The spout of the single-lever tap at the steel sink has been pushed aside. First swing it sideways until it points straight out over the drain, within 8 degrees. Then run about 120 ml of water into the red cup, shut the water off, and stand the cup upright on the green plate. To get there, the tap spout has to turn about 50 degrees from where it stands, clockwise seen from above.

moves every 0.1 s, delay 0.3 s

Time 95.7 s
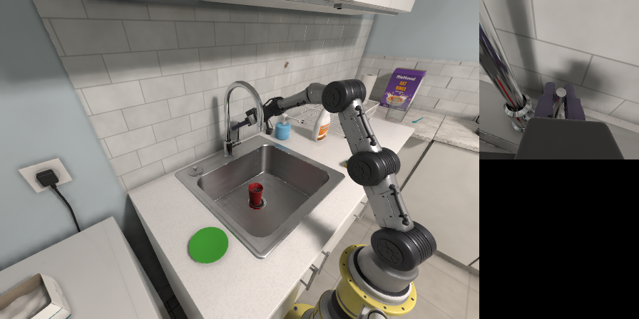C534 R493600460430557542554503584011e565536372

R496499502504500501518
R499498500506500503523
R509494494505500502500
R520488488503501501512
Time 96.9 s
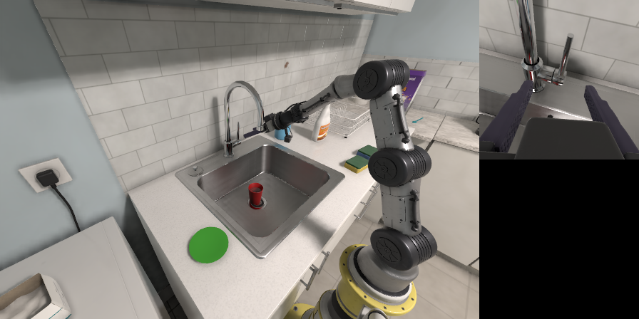C534 R513600444433556549559501581066e575524358

R513535467496507495500
R508537467495508495500e491500496
R503538468494508494500e486504499
R499538469495508494500
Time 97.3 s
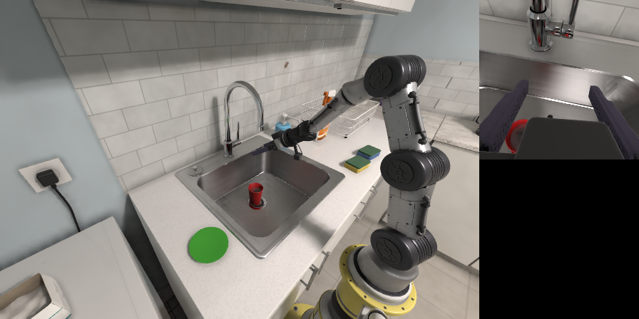C534 R522615429442563551567501575078e577521352

R498537471495508495500
R497535473495507495500
R497527479496505496500
R498519485497504497500
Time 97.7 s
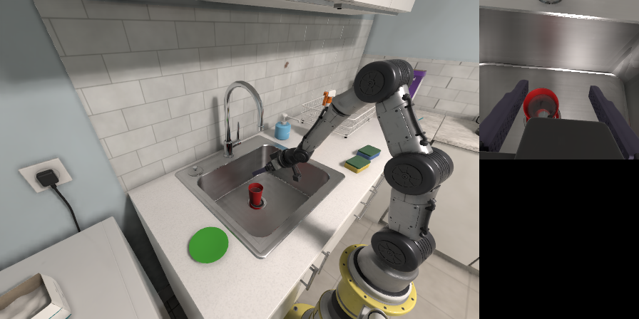C534 R523632415454571552575501566078e571523351

R499509492
R500502498
R500500500
hold
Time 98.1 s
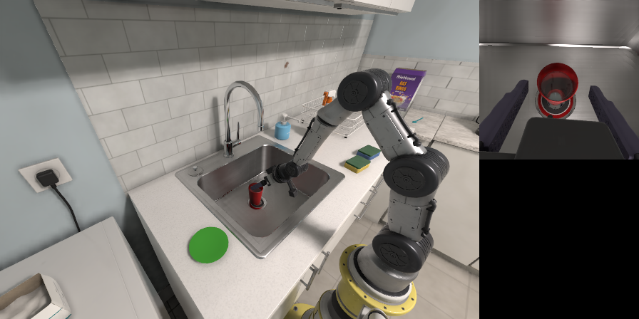C534 R522642407462577552580500560078e564527351

R499502501
R497510504
R494519508
R492525510
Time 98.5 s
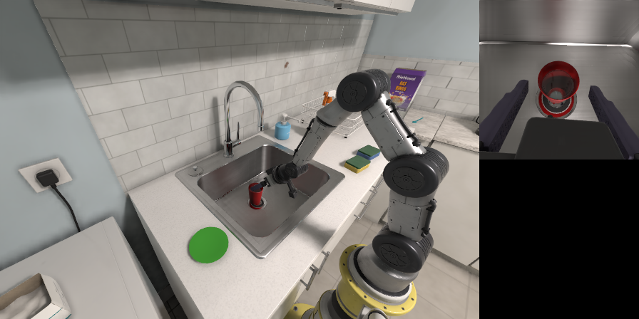C534 R522643406462577552580500560078e563527351

R491527511
R492526510
R493523510
R494520509
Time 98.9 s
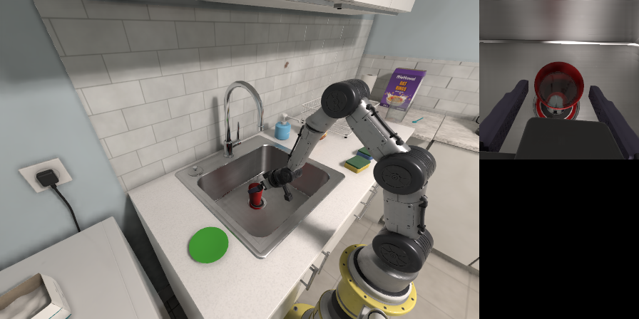C534 R519652410462577551580500560078e559533357

R495516507
R498509503
hold
R500500500
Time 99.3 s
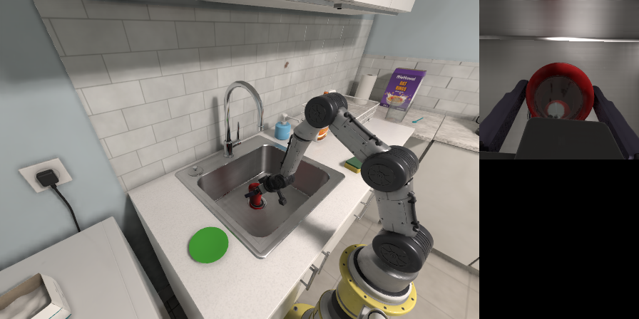C534 R516661414462577552580500560078e553543365

R500500500500500500495
hold
hold
R500500500500500500495
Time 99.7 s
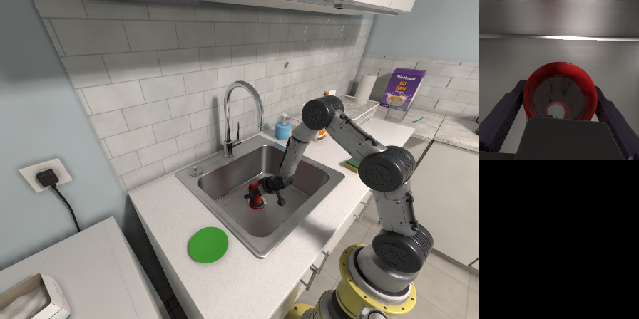C534 R516663415462577552580500560078e552545366

hold
R500500500500500500495
hold
R500500500500500500495
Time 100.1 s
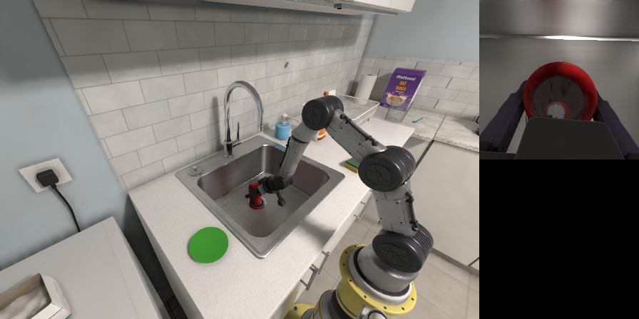C534 R516663415462577552580500560068e552545366

hold
hold
hold
hold
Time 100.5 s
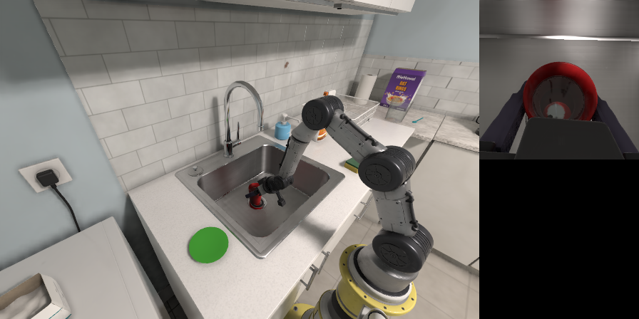C534 R516663415462577552580500560065e552545366

R499487498
R499473496
R498462495500499500500
R498456493
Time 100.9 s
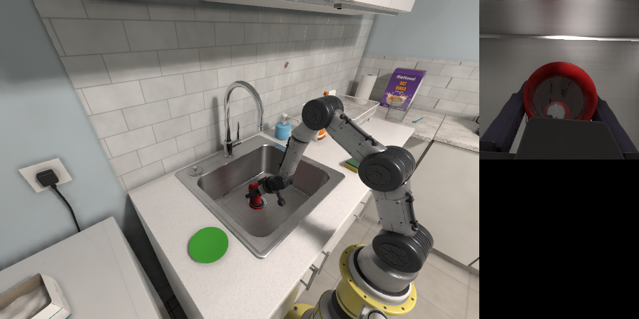C534 R516663415462577551580500560065e552545366

R498452493500499500500
R498453492500498500500
R497454490500498500500
R496454488500498500500
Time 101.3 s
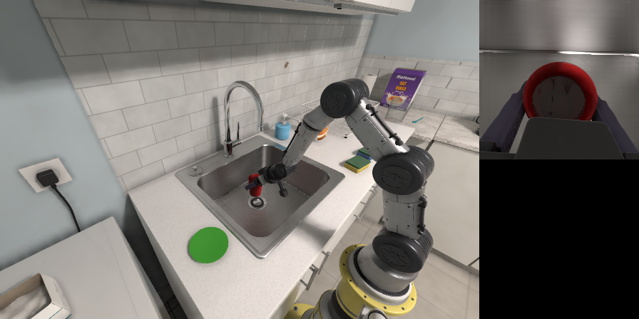C534 R515645412461577551579500561065e558533356

R493456483500496500500
R490460478500494500500
R486467473500493500500
R484473469500492500500
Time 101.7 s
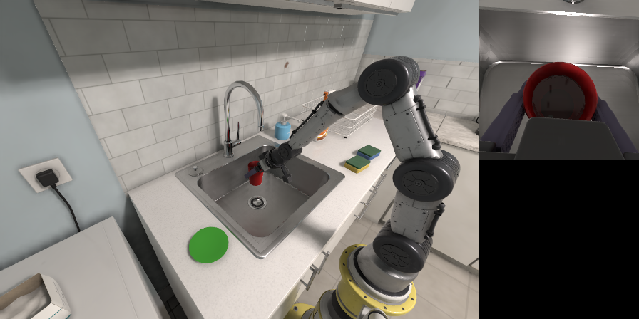C534 R514624407459577550577500564065e567521342

R481479464500491500500
R478485459500490500500
R477491456500488500500
R476496455500487500500
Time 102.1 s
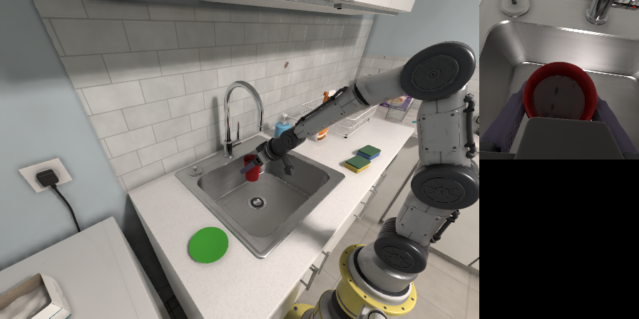C534 R508610394454577545569499572065e575514329

R476499454500488500500
R476500454500487500500
R475500454499487500500
R475500453499487501500
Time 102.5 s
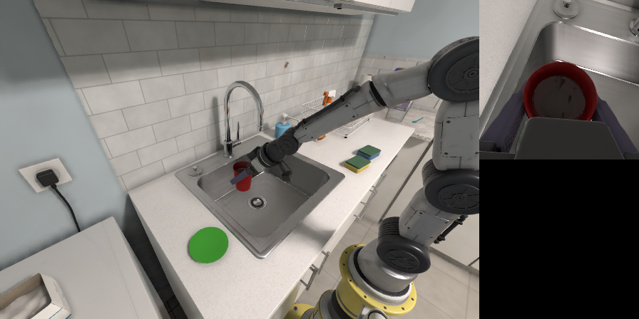C534 R497607373446577535554499584065e578512321

R476501453500487501500
R477501454500487500500
R477501455499488500500
R477503455499488500500
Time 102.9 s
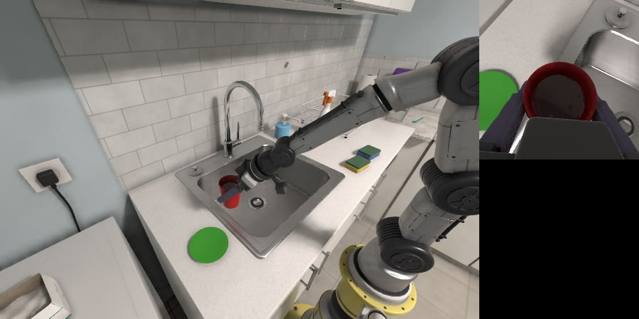C534 R487607356441577525538499592065e577512319

R480509461500490500500
R484515468500492500500
R489519477500494500500
R494518486e488510499
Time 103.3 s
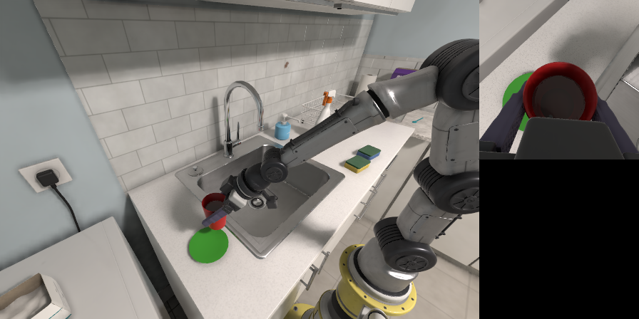C534 R478608337437577514521499598065e573513317

R497513492500499500500e495510499
R499504497
R500500499500500500500
hold
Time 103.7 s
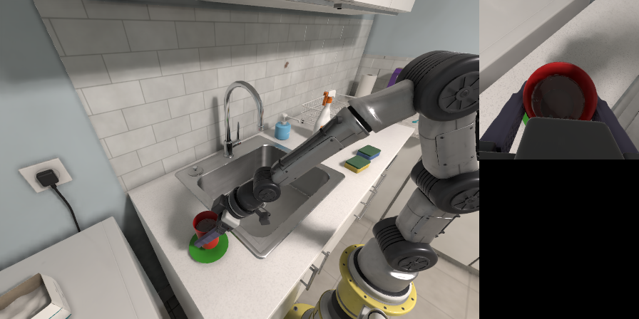C534 R474616329437577509514500599065e566516316

hold
R500501501
R501504501
R501505500e501506500
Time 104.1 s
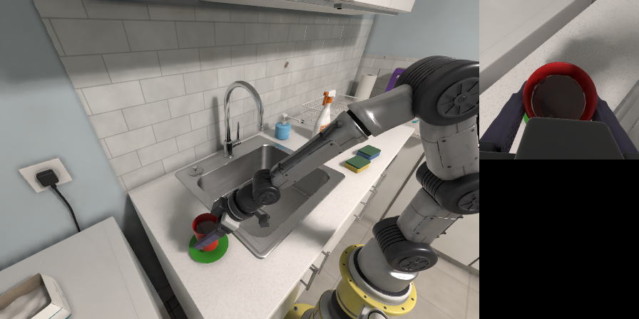C534 R473616328437577509514500599065e566518316

R500505500e501507500
R499505500e500506500
R500505500e500505500
R500505500e500505500
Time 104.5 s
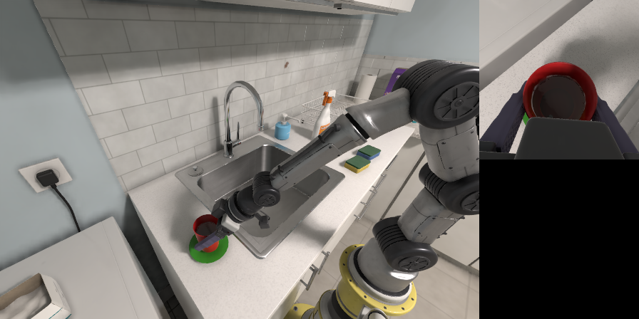C534 R474618328437577509514500599065e566519316

R500505500e500505500
R500500500500500500500
R501500500
hold
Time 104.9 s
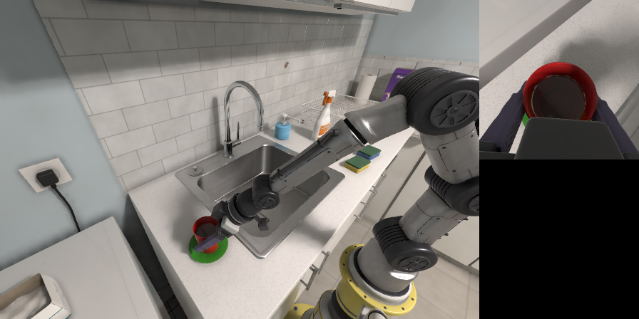C534 R473620328436577509514500599065e566521316

hold
hold
hold
R501500500500500500515
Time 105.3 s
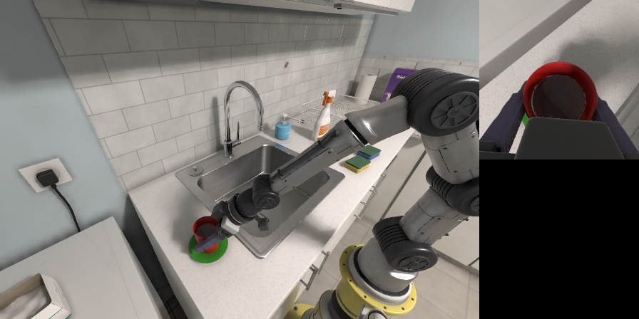C534 R473620328436577509514500599065e566522316

hold
hold
hold
hold
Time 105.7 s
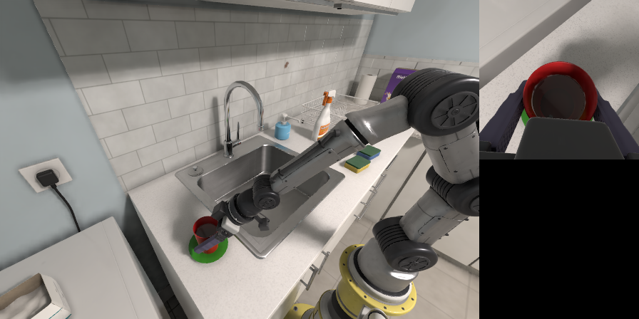C534 R474620328436577509514500599077e566522316

R502491500
R506480499e513487498
R510468498
R513460498
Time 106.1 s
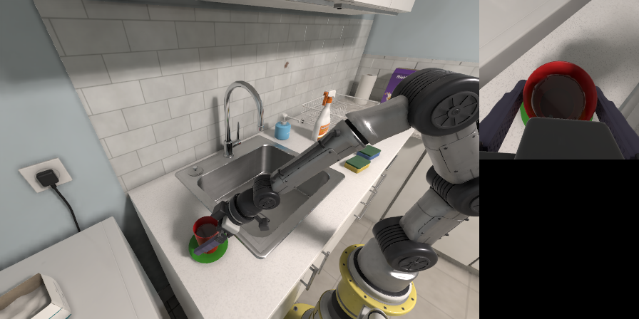C534 R474619328436577509514500599080e566522316

R514456498
R513458499500500499500
R511465499
R508475499
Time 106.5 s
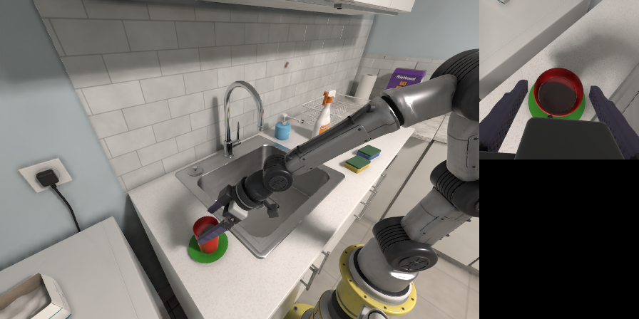C534 R478604328436576509514500599080e577516314

R504486499
hold
hold
R500500500
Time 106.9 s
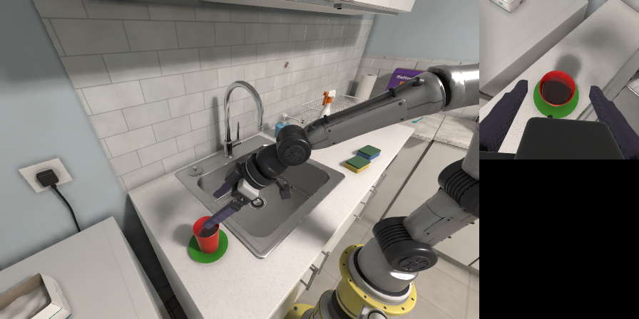C534 R483590327437577509514500599080e589513313

hold
hold
hold
hold
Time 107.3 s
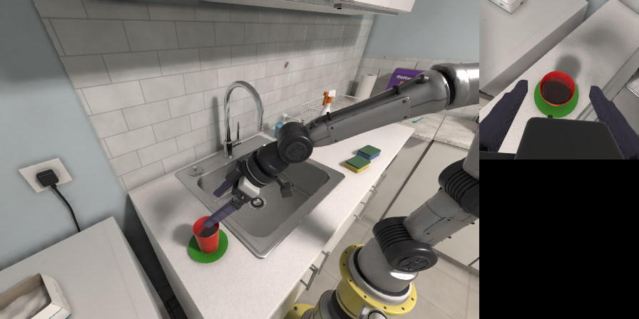C534 R483589327437577509514500599080e589513312

hold
hold
hold
hold
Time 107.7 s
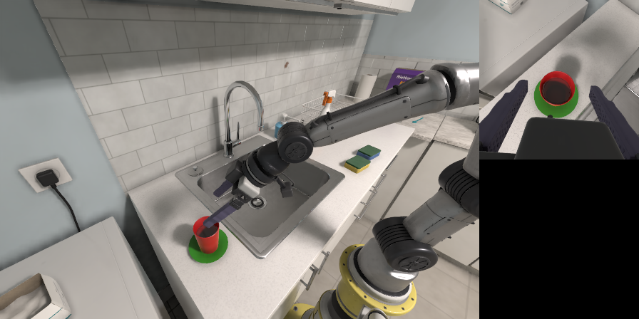C534 R483589327437577509514500599080e590513312

hold
hold
hold
hold
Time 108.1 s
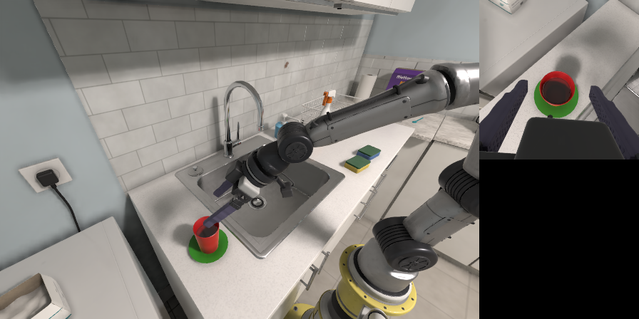C534 R483589327437577509514500599080e590513312

hold
hold
hold
hold
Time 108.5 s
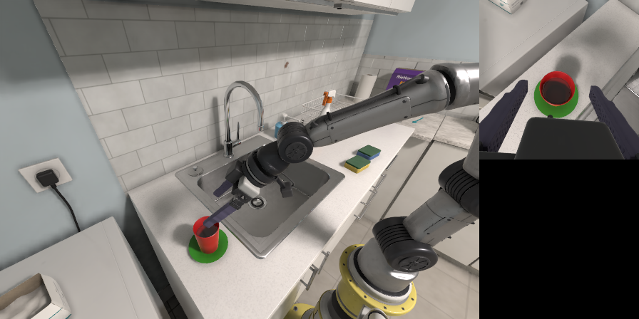C534 R483589327437577509514500599080e590513312

done
